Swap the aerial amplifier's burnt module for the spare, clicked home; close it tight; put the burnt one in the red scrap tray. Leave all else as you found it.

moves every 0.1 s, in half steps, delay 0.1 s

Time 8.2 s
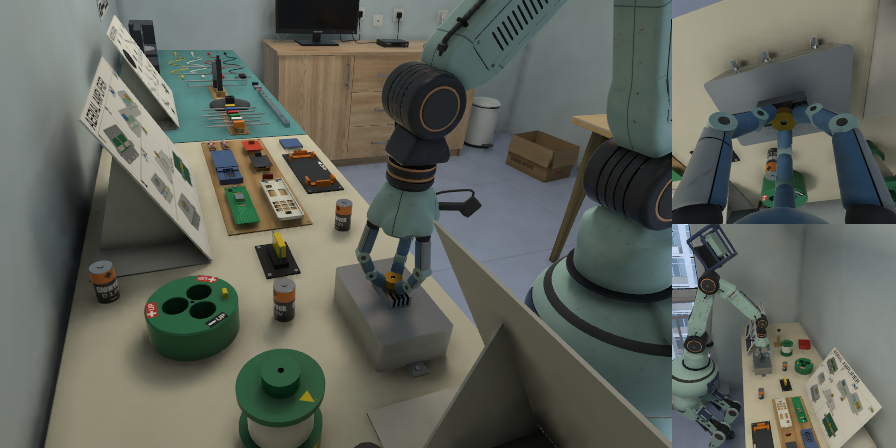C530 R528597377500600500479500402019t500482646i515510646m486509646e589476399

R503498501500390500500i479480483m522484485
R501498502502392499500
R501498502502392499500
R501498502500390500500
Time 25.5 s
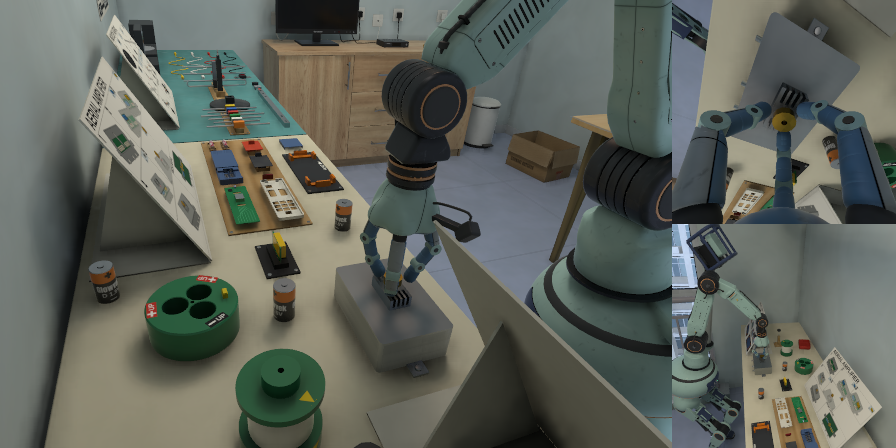C530 R528596377500600500400500492033t500476647i521513647m479512647e590476399

R500500500499614498500
R500500500499612498500
R500500500500614500500
R500500500500614500500
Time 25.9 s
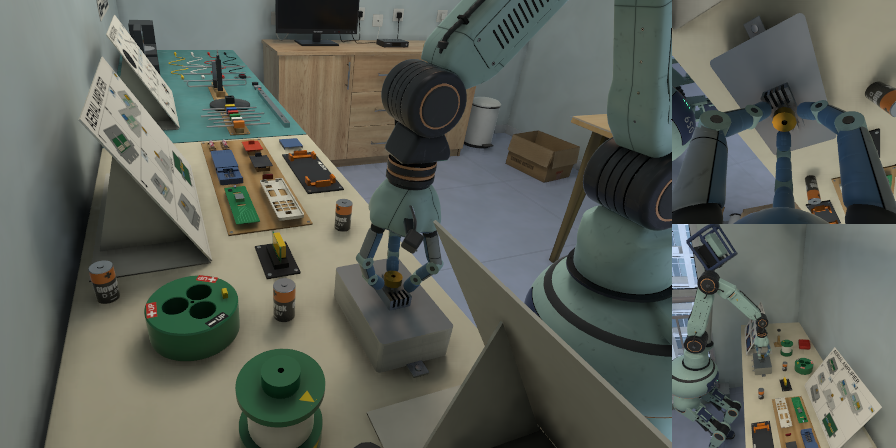C530 R528596377500600500430500571033t500476647i521513647m479512647e590476399

R500500500500614500500
R500500500500614500500
R500500500498612501500
R500500500498614501500
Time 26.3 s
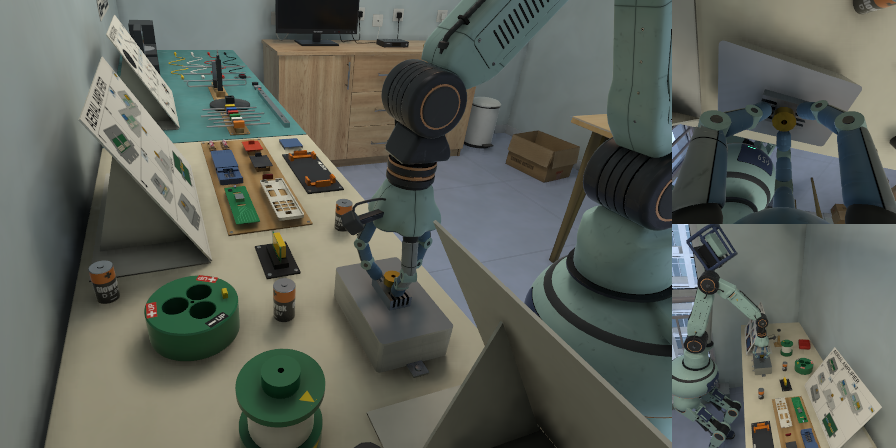C530 R528596377500600500509500600033t500476647i521513647m479512647e590476399

R500500500500614500500
R500500500500606500500
R500500500500564500500
R500500500500522500500
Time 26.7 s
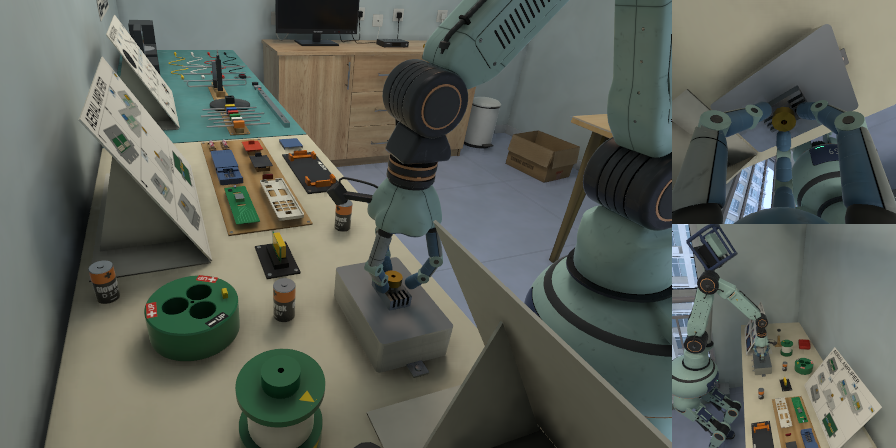C530 R528596377500600500577500564033t500476647i521513647m479512647e590476399

hold
hold
R500500500500496500500t500505500i496497500m505498500
hold
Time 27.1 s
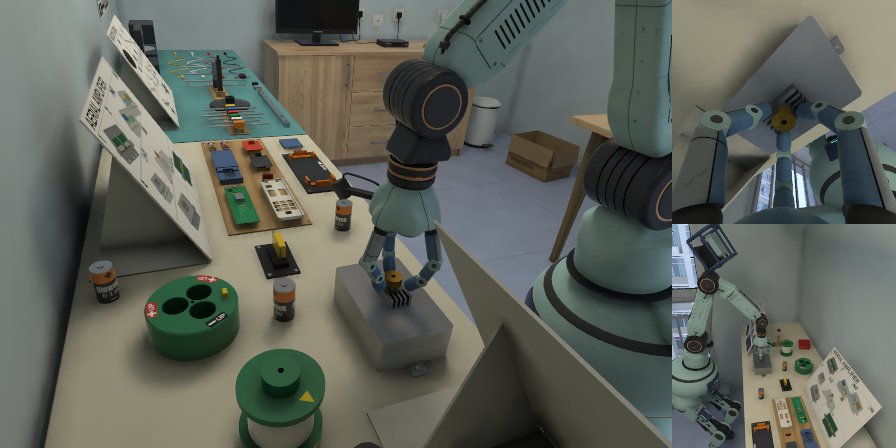C530 R528596377500600500580500561033t500476647i521513647m479512647e590476399

R500500500500494500500t500505500i496497500m505497500
R500500500500488500500t500505500i496497500m505497500
R500500500500468500500t500501500i496497500m501499500
R500500500500442500500t500504498i495497497m506497497
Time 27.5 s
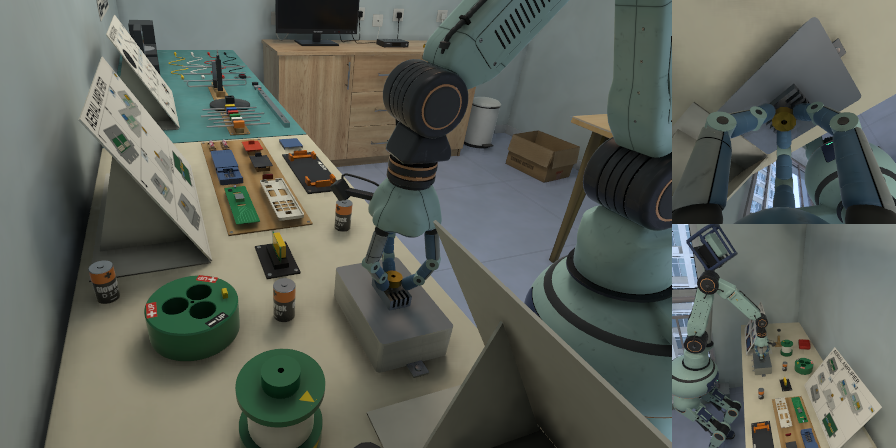C530 R528596377500600500574500567023t500481647i517510647m483510648e590476399

R500500500500418500500t500512494i485491491m516492491
R500500500500400500500t500519490i478486485m524487485
R500498500500392500500t500521489i475484483m527486482
R500496500501390502500
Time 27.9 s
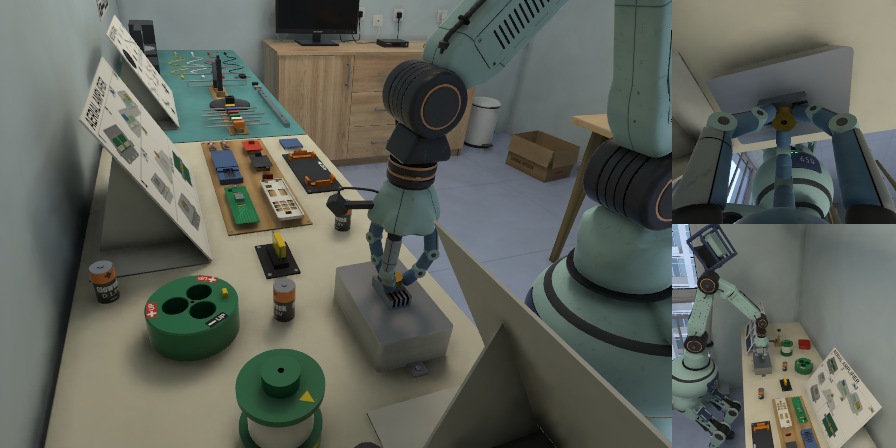C530 R528596377500600500528500596020t500482646i515510646m484509646e590476399

R500494500501392502500
R500494500500392500500t500520489i477483483
R500494500502390499500
R500494500501390502500
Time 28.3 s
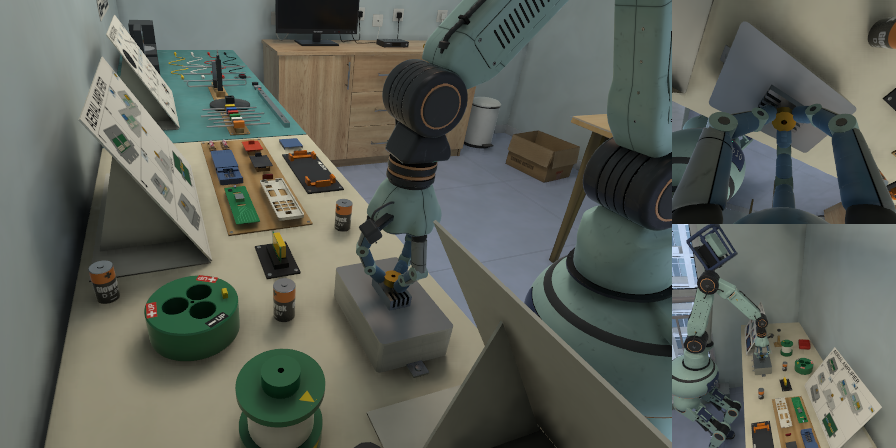C530 R528596377500600500439500579020t500482646i514510646m485509646e590476399

R502494499500392500500
R502494499500390500500
R502494499500390500500
R502494499501392502500
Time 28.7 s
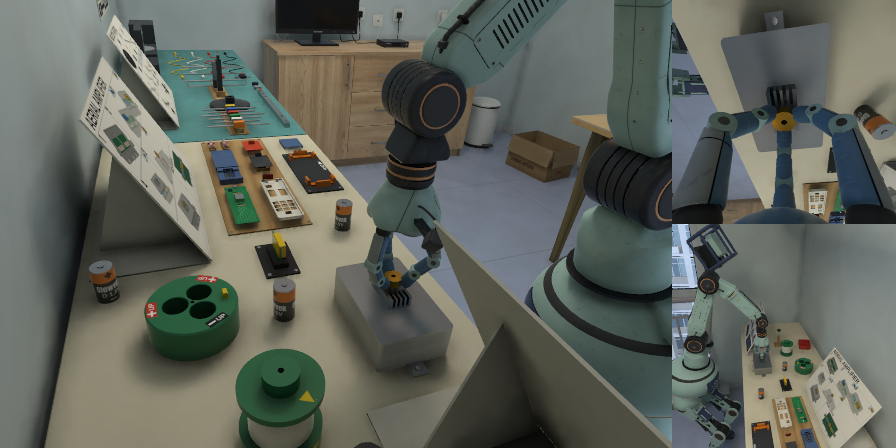C530 R528596377500600500400500508019t500483646i514510646m485509646e590476399

R502494499501390502500i477482483
R502494499500392500500
R502494499502392499500
R502494499503392501500
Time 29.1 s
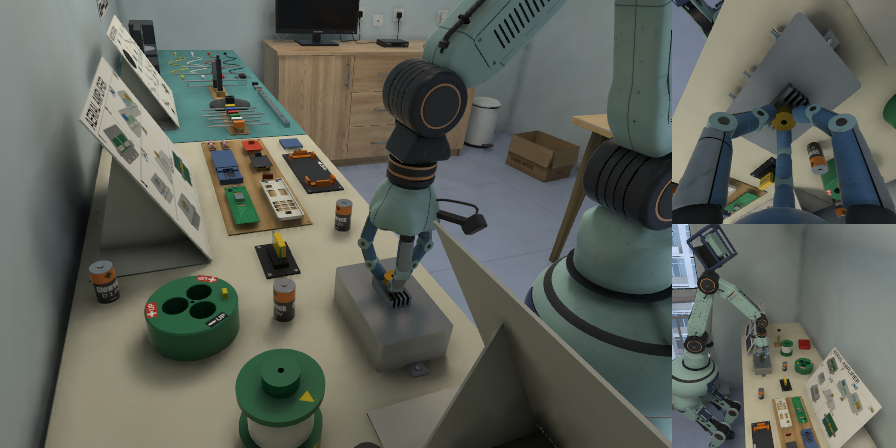C530 R528596377500600500427500432019t500483646i514510646m485509646e590476399

R502494499500390500500
R502492499500390500500
R501494502500390500500i478482483
R503494501501390502500
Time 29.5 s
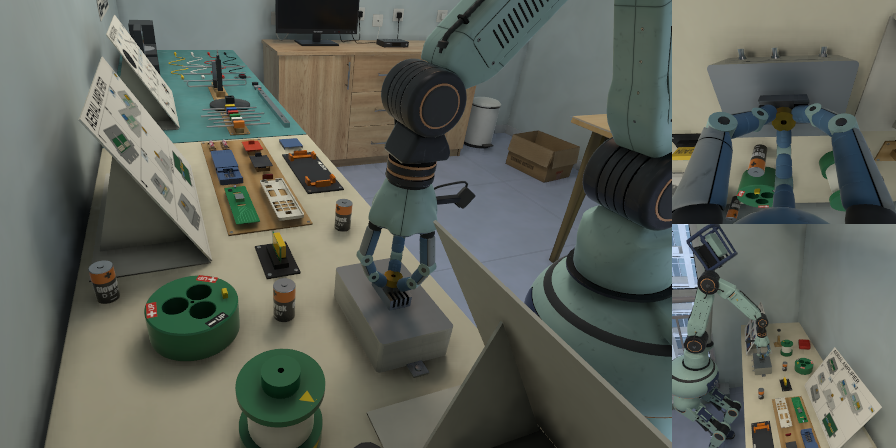C530 R528596377500600500501500400019t500482646i514510646m485509646e590476399

R502492499501390502500
R500494500502390499500
R501494502502392499500
R501492502500390500500
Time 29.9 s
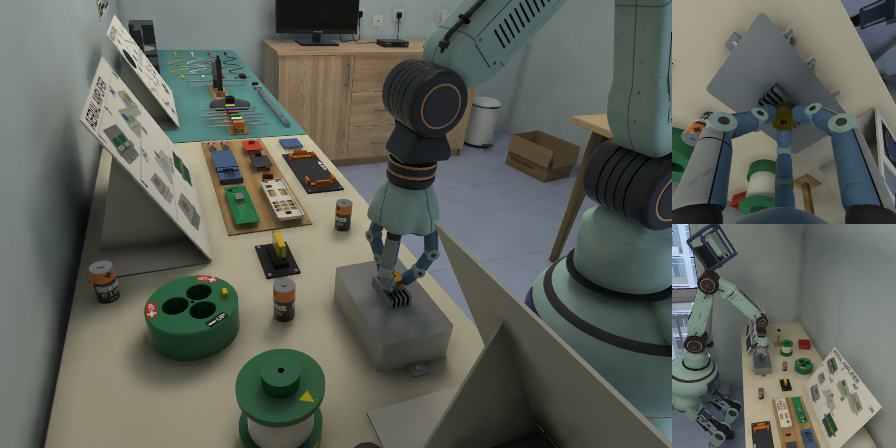C530 R528596377501600500575500433019t500482646i515510646m485509646e590476399

R501494502501390502500
R500494500501398502500
R500492500500438500500
Ri478481483
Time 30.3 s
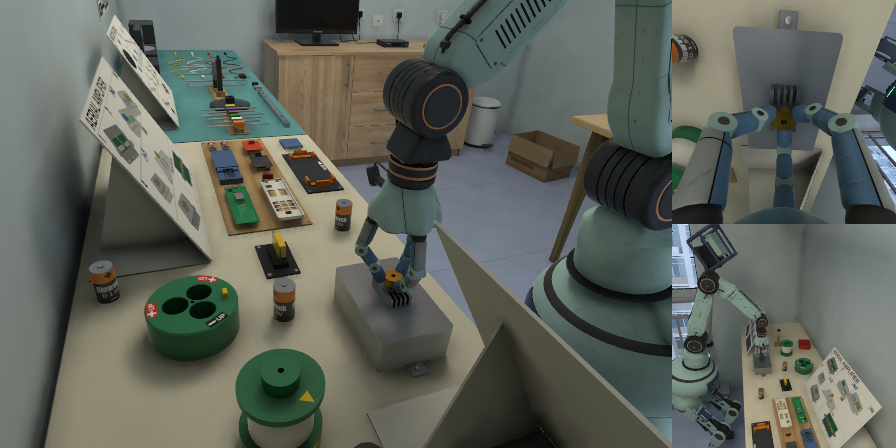C530 R528596377500600500600500497019t500482646i515510646m485509646e590476399

R500494500500496500500
hold
hold
R500494500500504500500t500516492i482486488m519488488
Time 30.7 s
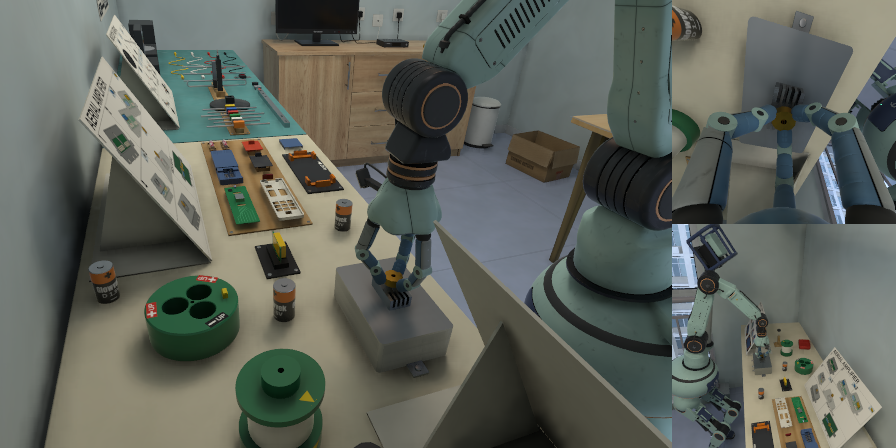C530 R528596377500600500600500508019t500482646i515509646m485509646e590476399

R501496502500506500500t500505498i494495497m507496497
R501498502500508500500t500499500i501501500m499500500
R501500502500518500500t500497500i503502500m497501500
R501500502500556500500t500495500i504502500m496502500
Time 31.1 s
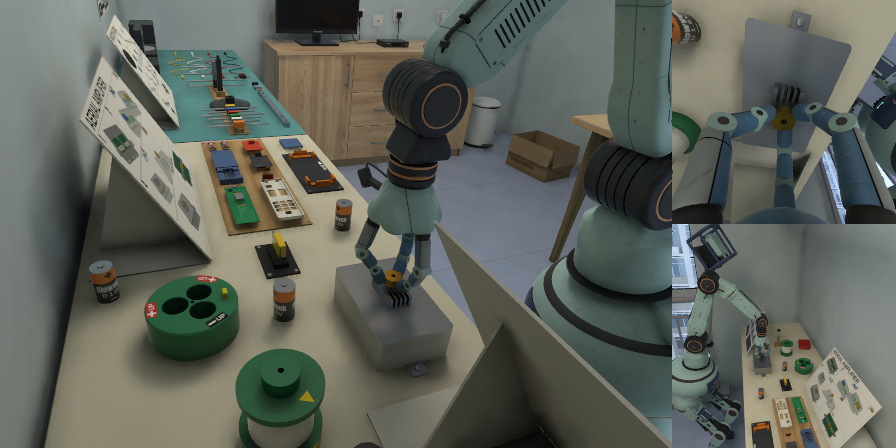C530 R528596377500600500600500504022t500481647i516509647m484510647e590476399

R501500502500594500500
R500502500500610500500
R500502500498612501500i502501500m498501500
R500500500498614501500
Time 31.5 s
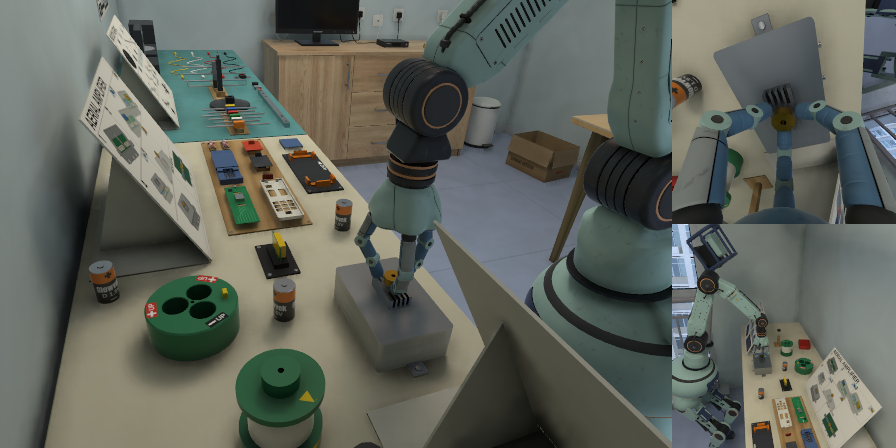C530 R528596377500600500578500437031t500476647i520511647m481512647e590476399

R500500500499614498500
R500500500499614498500m499500500
R500500500499614498500
R500500500500614500500
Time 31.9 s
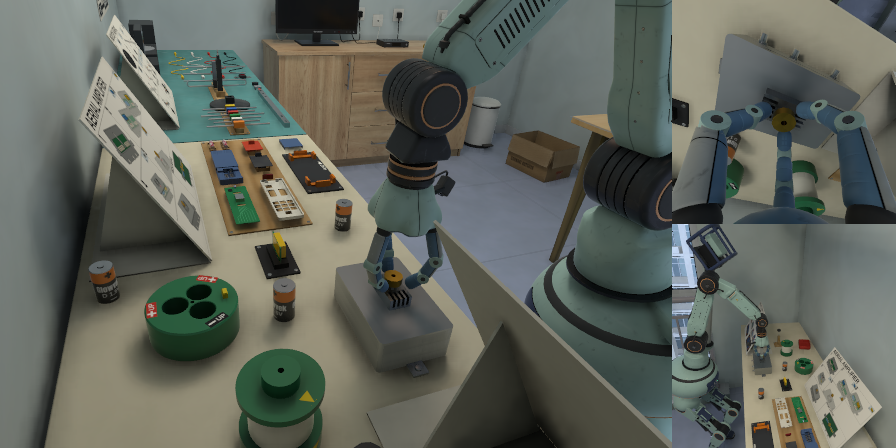C530 R528596377500600500503500400032t500476647i521512647m479512647e590476399

R500500500500614500500
R500500500498612501500t500499500
R500500500498614501500
R500500500499614498500
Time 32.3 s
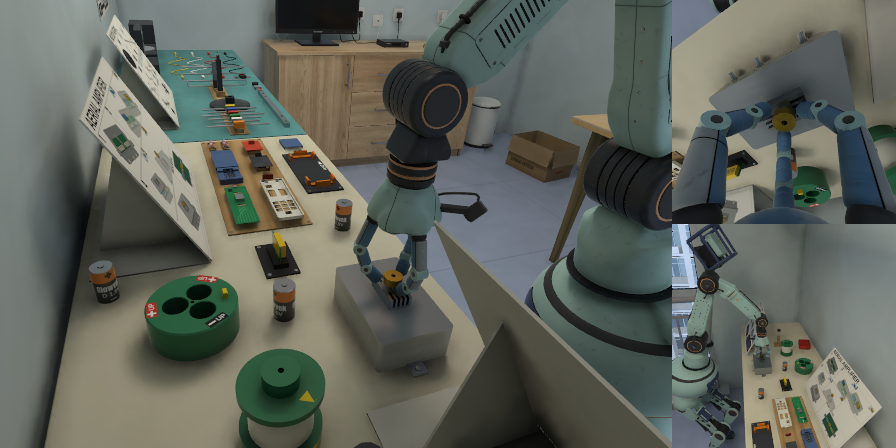C530 R528596377500600500426500433033t500476647i521512647m479512647e590476399

R500500500499614498500
R500500500500614500500
R500500500498614501500
R500500500498614501500
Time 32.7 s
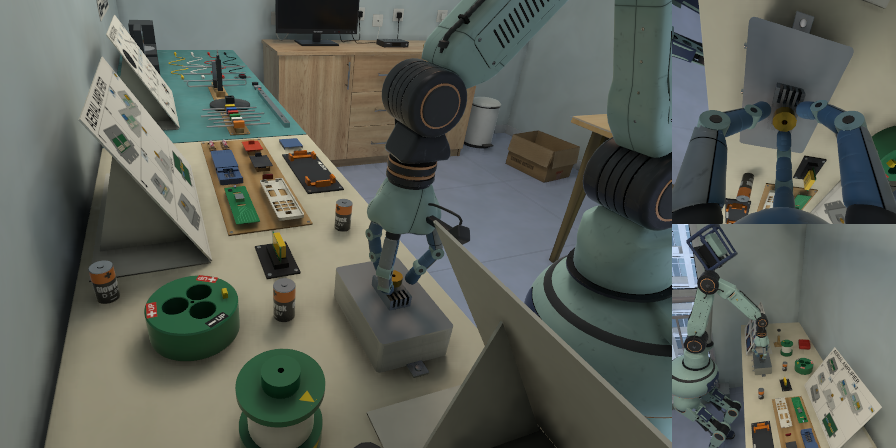C530 R528596377500600500401500514033t500475647i521512647m479512647e590476399

R500500500500614500500
R502500499499614498500
R500500500497614499500
R500500500500612500500
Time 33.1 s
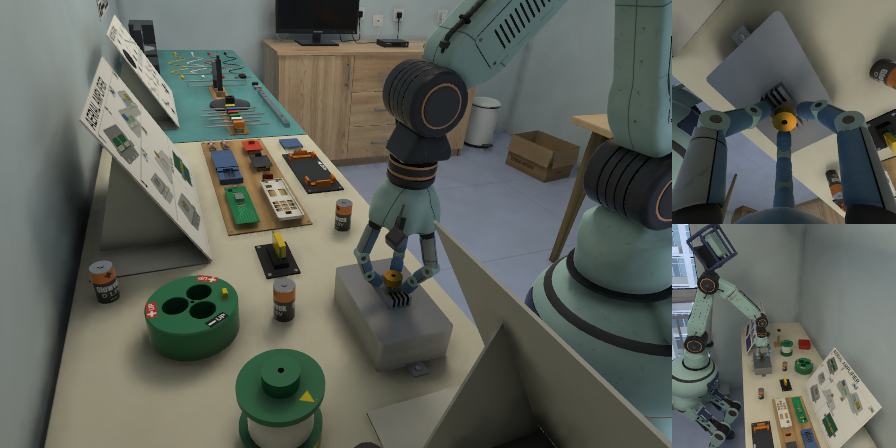C530 R528596377500600500446500584033t500475647i521512647m479512647e590476399

R500500500500614500500
R500500500500614500500
R500500500500614500500
R500500500500614500500
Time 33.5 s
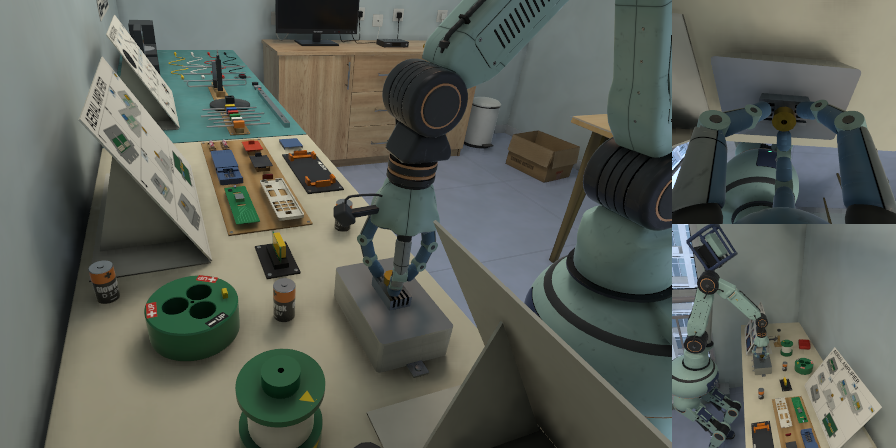C530 R528596377500600500529500596033t500475647i521512647m479512647e590476399

R500500500500606500500
R500500500500566500500
hold
hold
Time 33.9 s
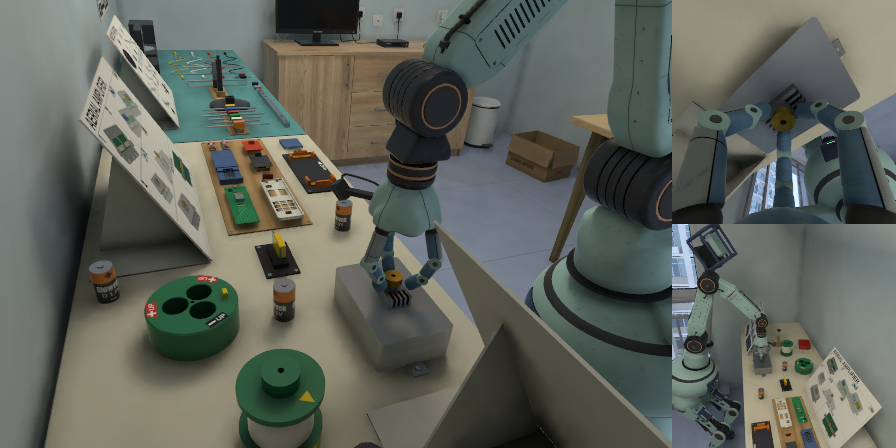C530 R528596377500600500579500561033t500475647i521512647m479512647e590476399

R500500500500500500500
hold
Rt500505500i496498500m505497500
R500500500500498500500
R500500500500496500500t500505500i496498500
R500500500500494500500t500505500i496497500m505497500
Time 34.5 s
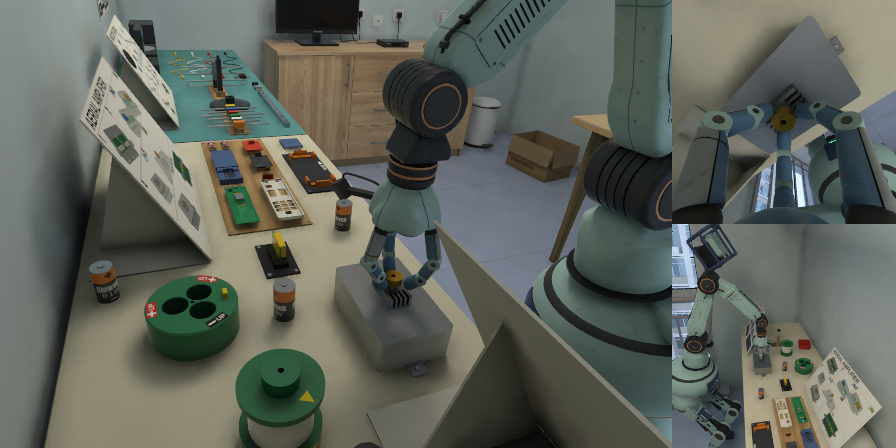C530 R528596377500600500579500561026t500479647i518511647m482510647e590476399

R500500500500488500500t500500499i496497500m501500500
R500500500500466500500i495497500
R500500500500442500500t500509496i491495495m511494494
R500500500500418500500t500516494i483490490m519489489
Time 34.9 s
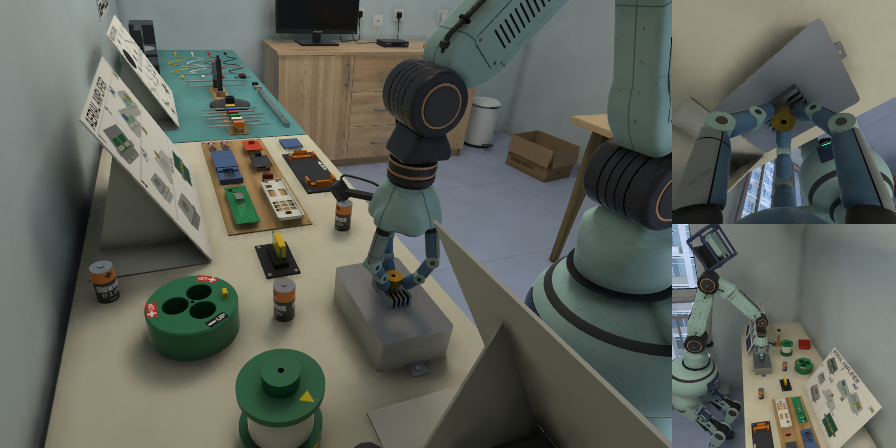C530 R528596377500600500566500575024t500479646i516510648m483510647e590476399

R500500500500400500500t500515494
R500498500500394500500t500516493i483487488m519489489
R500496500500392500500t500517492i481485487m521487487
R502496499501392502500t500519490i479484484m523486485
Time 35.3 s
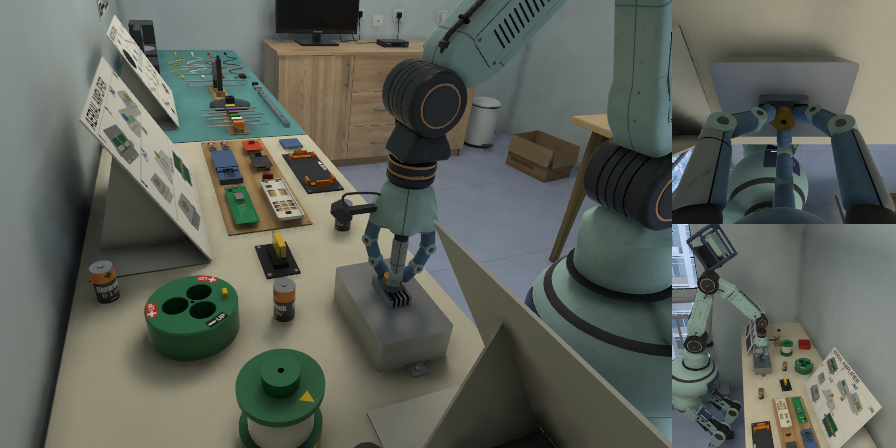C530 R528596377500600500496500600020t500482646i514511646m485509646e590476399

R502494499501390502500t500521489i477482482m525485483
R502494499500390500500
R502494499500392500500
R502494499500390500500
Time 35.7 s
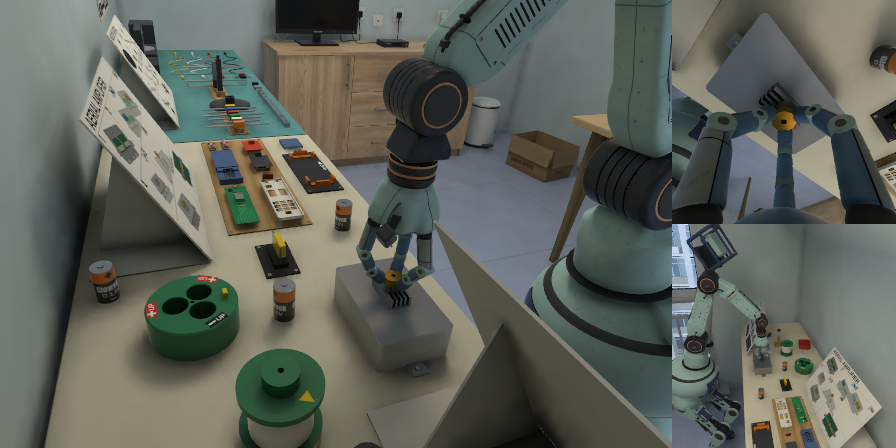C530 R528596377500600500424500565019t500482646i514511646m486510646e590476400

R502494499502390499500
R502494499503390501500
R502494499501392502500
R502494499500392500500
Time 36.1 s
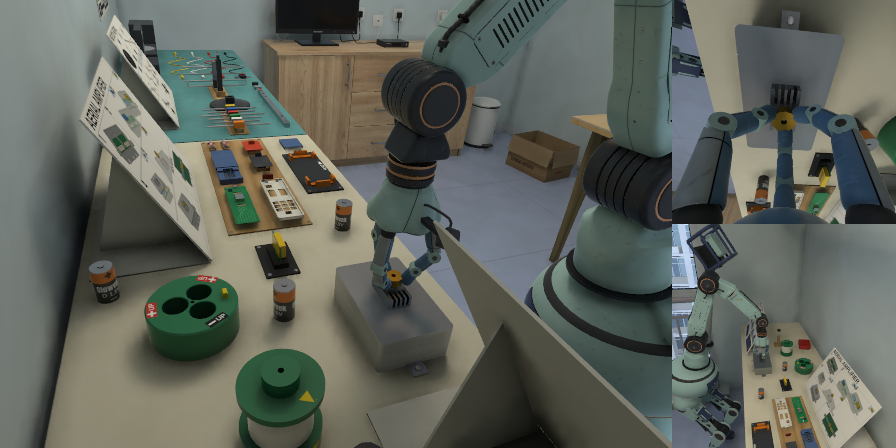C530 R528596377500600500401500487019t500482646i514511646m486510646e590476399

R503494501500390500500
R503494501500390500500
R503494501500392500500
R503494501502390499500i478481483
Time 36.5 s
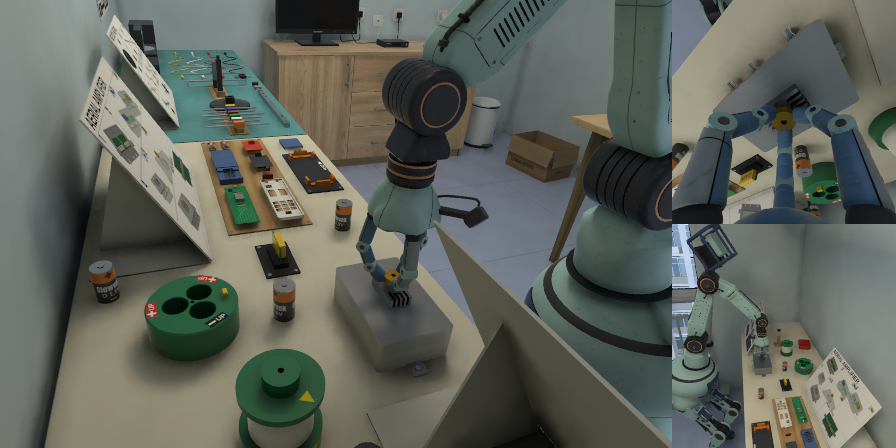C530 R528596377500600500442500418019t500482646i514511646m486510646e590476399

R503494501503390501500
R503494501501390502500
R503494501500392500500
R501494502500392500500
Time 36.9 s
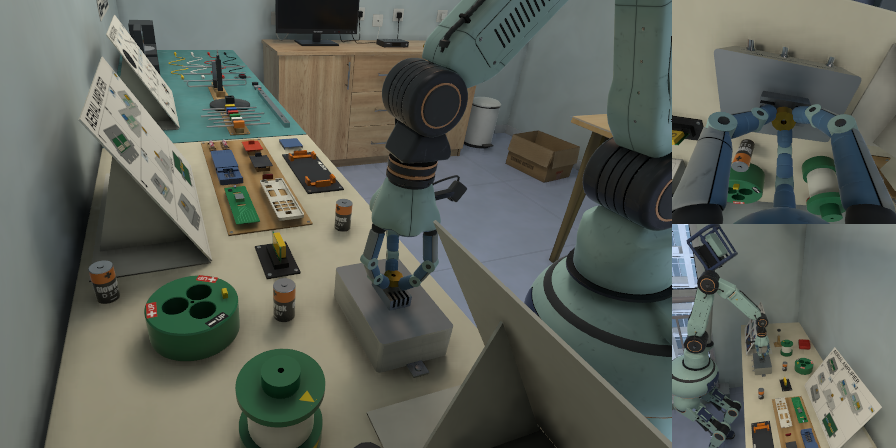C530 R528596377500600500521500402019t500482646i513511646m485510646e590476399

R501494502500390500500
R501494502501390502500
R501494502501392502500
R501494502500392500500
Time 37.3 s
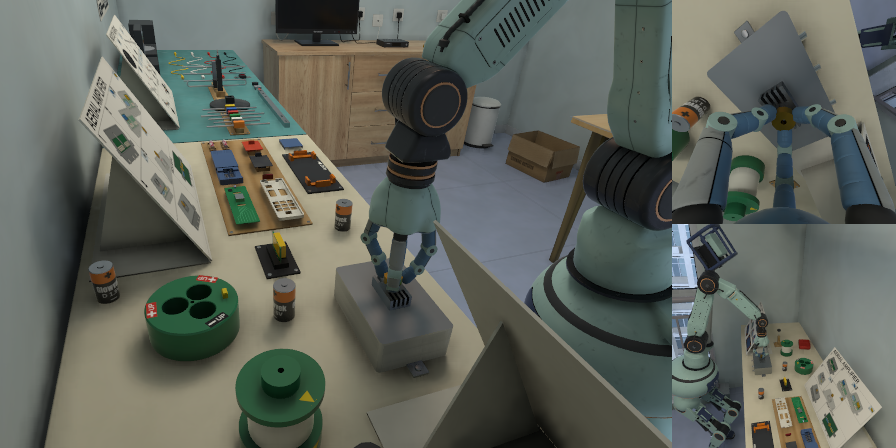C530 R528596377500600500587500450019t500482646i514511646m486509646e590476399

R501494502500400500500t500521488i479480483
R501494502501436502500
R500494500501478502500
hold
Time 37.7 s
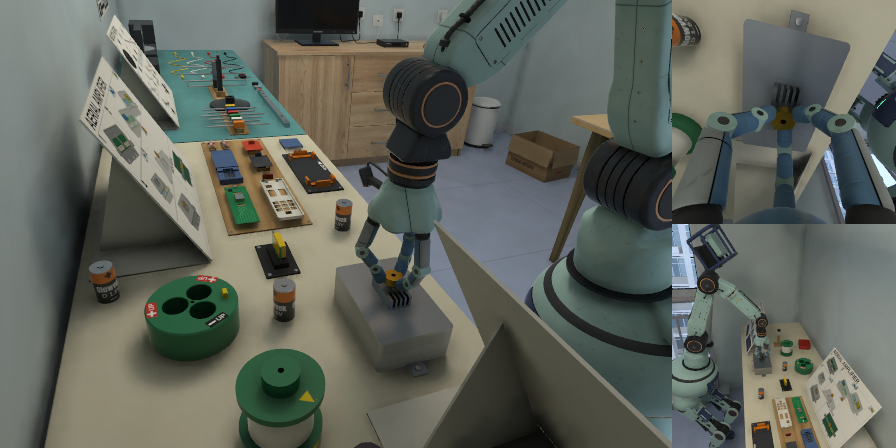C530 R528595377500600500600500507019t500482646i514510646m486509646e590476399

hold
R500496500500502500500t500512495i488490493m513492493
R501498502500506500500t500499500i499500500m500499500
R501498502500510500500t500498500i502501500m498501500
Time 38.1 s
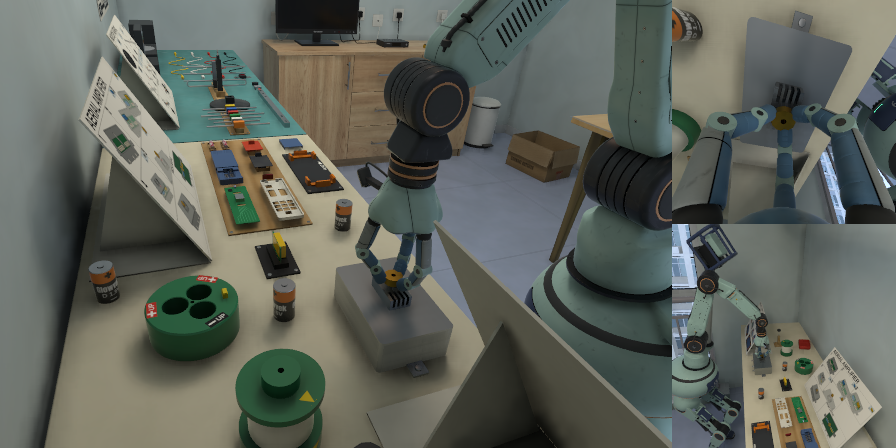C530 R528595377500600500600500506020t500482646i515510647m486510646e590476399

R500500500500518500500t500496500i503502500m497502500
R500502500499554498500t500495499i506503499m495503499
R500502500499592498500t500495500m494502500
R500500500500610500500t500498500i504501500
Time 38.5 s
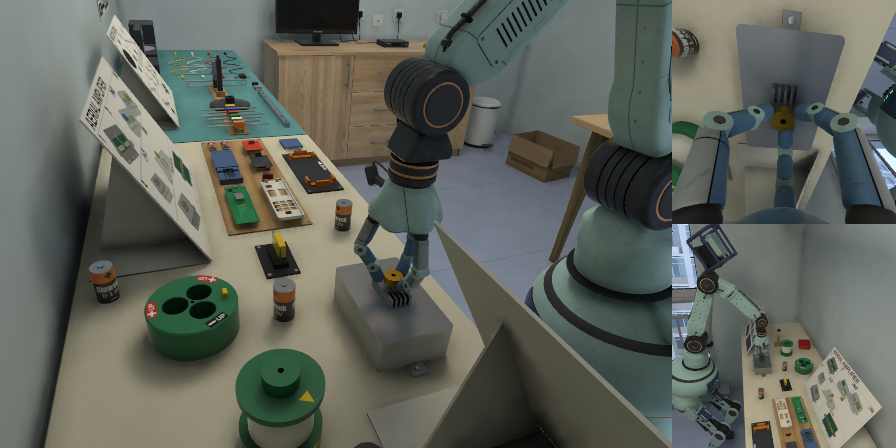C530 R528596377500600500597500475029t500476646i518512646m482512646e590476399

R500500500500614500500m498500500
R500500500500614500500
R500500500499614498500
R500500500497612499500
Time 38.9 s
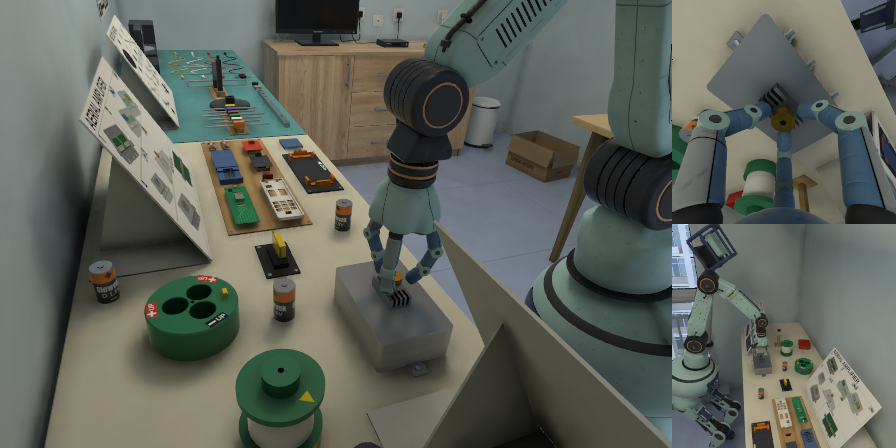C530 R528596377500600500553500415034t500475646i521513647m479513647e590476399

R500500500500614500500
R500500500500614500500
R500500500500614500500
R500500500499614498500
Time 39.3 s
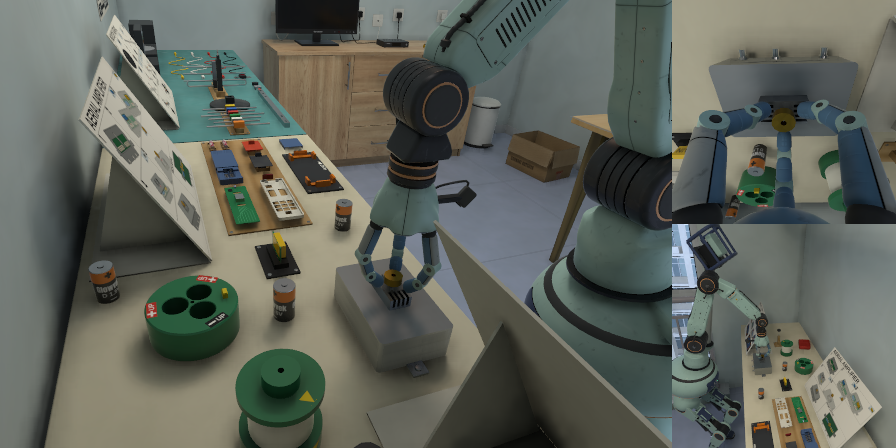C530 R528596377500600500460500408034t500475646i521513647m479513646e590476399

R500500500497614499500
R498500501498614501500
R500500500500614500500
R500500500500612500500
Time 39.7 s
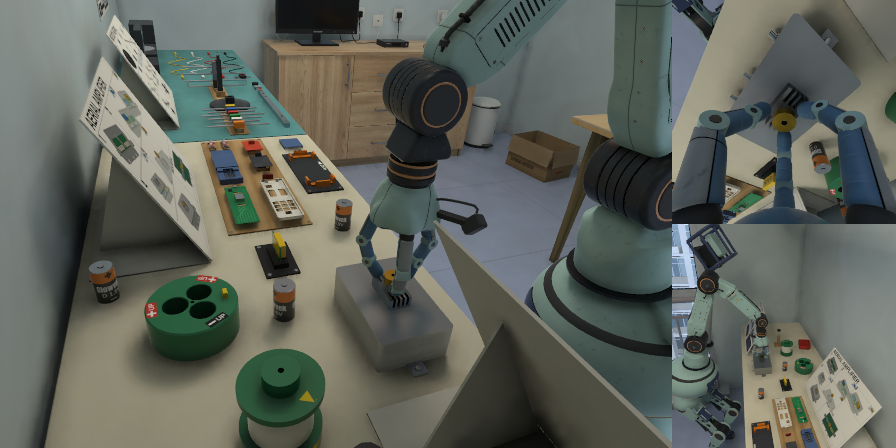C530 R528596377500600500404500471034t500475646i521513647m479513646e590476399

R500500500500614500500
R500500500498614501500
R500500500498612501500
R500500500499614498500
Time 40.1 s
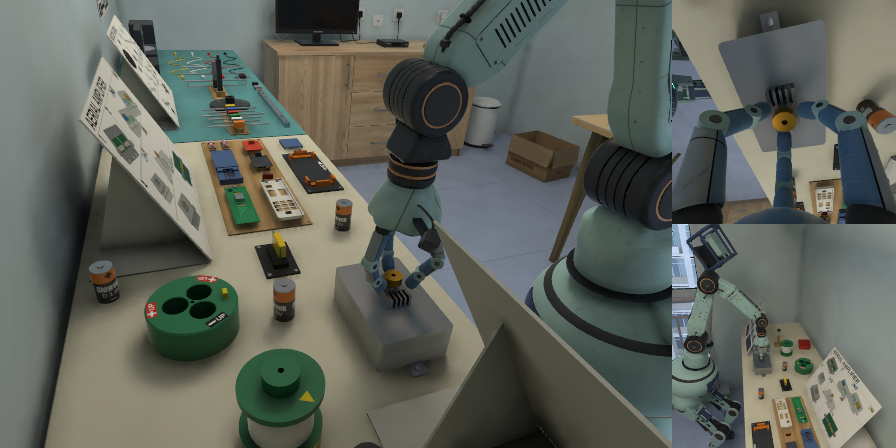C530 R528596377500600500416500554034t500475646i521513647m479513646e590476399

R500500500499614498500
R500500500500614500500
R500500500500614500500
R500500500498614501500
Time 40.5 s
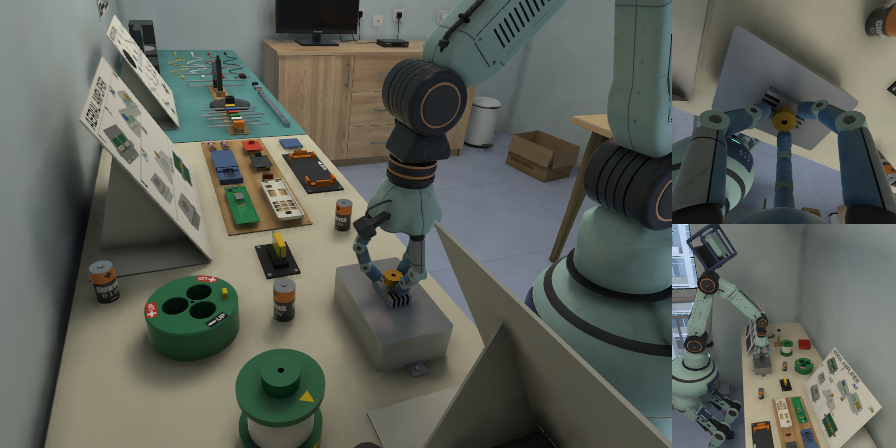C530 R528596377500600500487500599034t500475646i521513647m479513646e590476399

R500500500498612501500
R500500500500614500500
R500500500500606500500
R500500500500566500500
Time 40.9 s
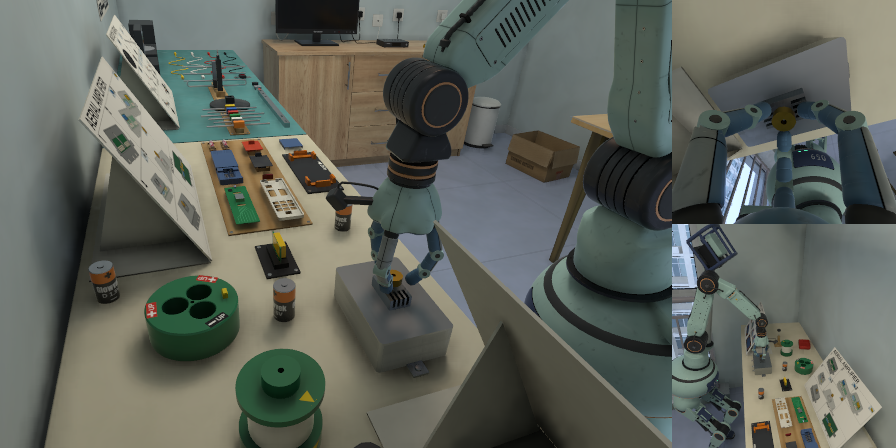C530 R528596377500600500566500575034t500475646i521513647m479513646e590476399

hold
hold
R500500500500500500500
Rt500504500i496497500m504497500
R500500500500498500500
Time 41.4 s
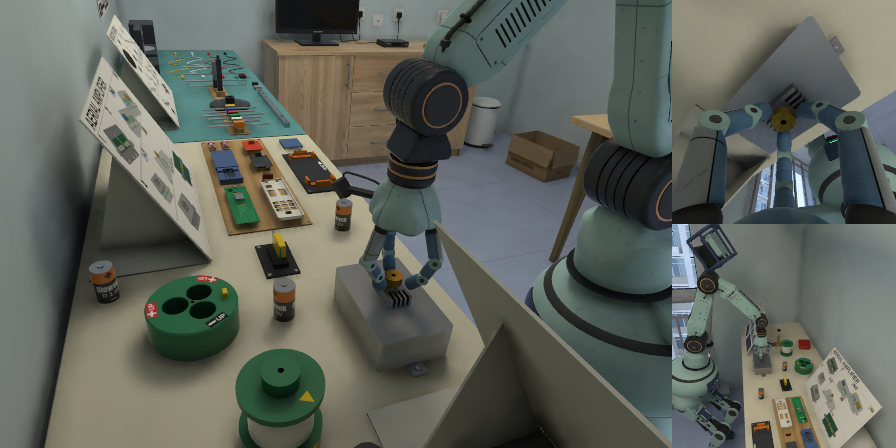C530 R528596377500600500580500561034t500475646i521513647m479513646e590476399

R500500500500494500500t500504500i496497500
R500500500500492500500t500504500i495497500m504498500
R500500500500488500500t500504500m504498500
R500500500500468500500t500499500i495497500m501500500
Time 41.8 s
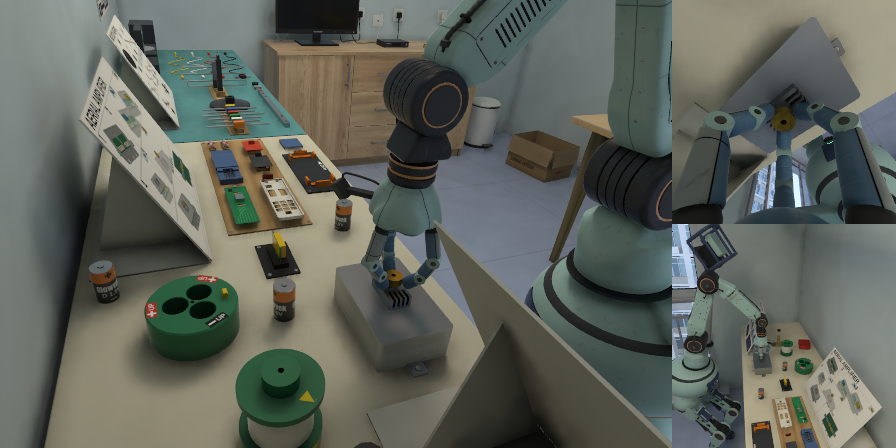C530 R528596377500600500577500564024t500480647i517510647m482510647e590476399

R500500500500444500500t500507497i491494495m510495495
R500500500500416500500t500515493i482488489m519490489
R500500500500396500500t500517492i481487487m520489488
R501498497500388500500t500518491i480485485m521488487
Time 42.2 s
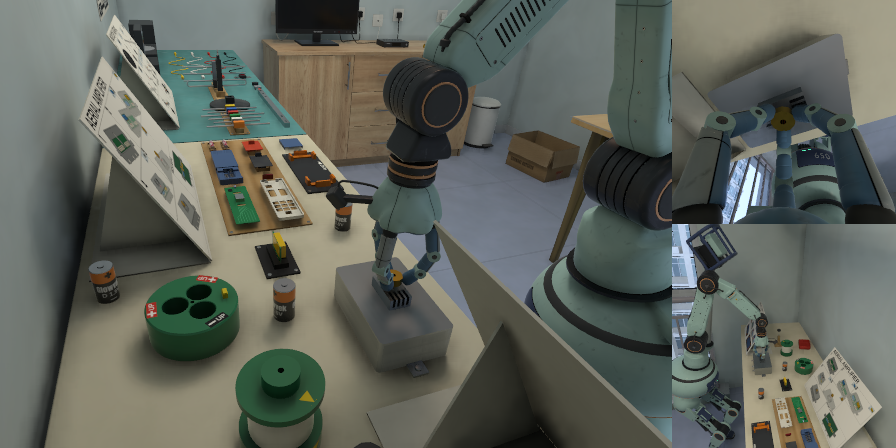C530 R528596377500600500535500594020t500481646i514510647m485509646e590476399

R502496499501386502500t500519489i478484483m522486485
R502494499501386502500t500520489i477482482m523485484
R502494499502386499500
R502494499502384499500
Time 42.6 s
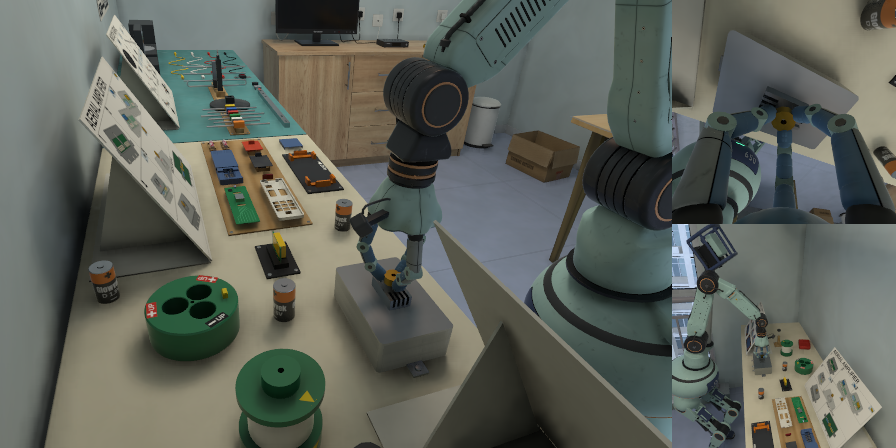C530 R528596377500600500452500588019t500482646i514510646m486509646e590476399

R502494499500388500500
R502494499500386500500
R502494499500384500500
R502494499500386500500
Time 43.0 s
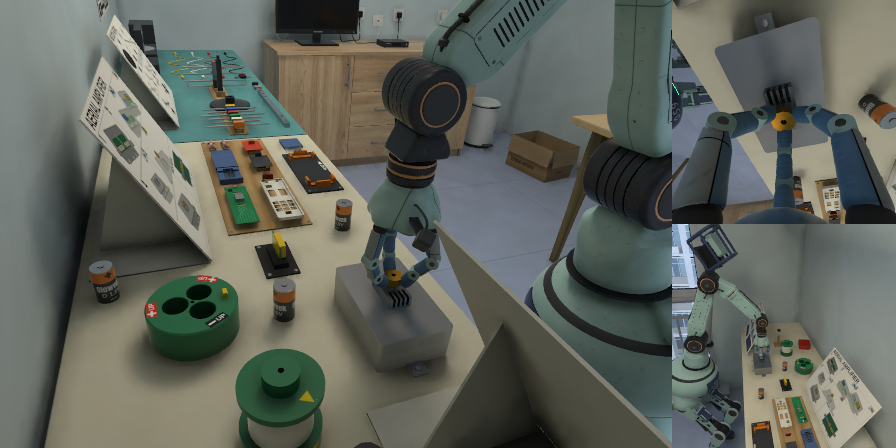C530 R528596377500600500405500530019t500482646i514510646m486509646e590476399

R503494501501386502500i478481482
R503494501501386502500
R503494501502386499500
R503494501502386499500
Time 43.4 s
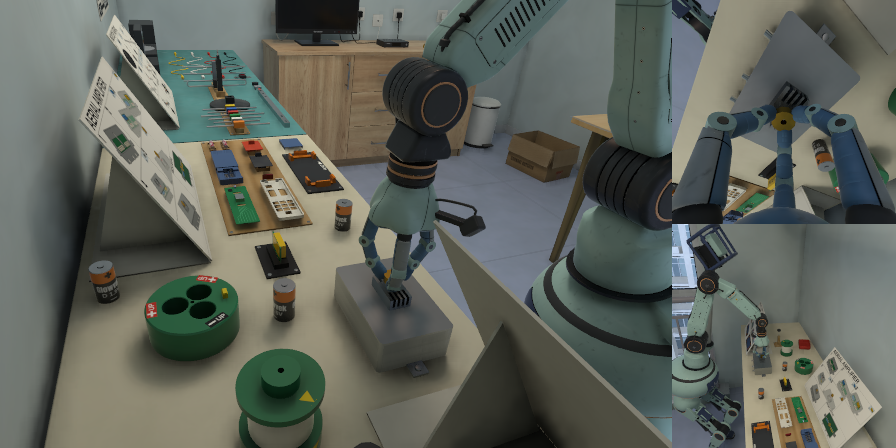C530 R528595377500600500422500438019t500482646i514510646m485509646e590476399

R503494501500386500500
R503494501500386500500i478480482
R503494501501386502500
R501494502501386502500
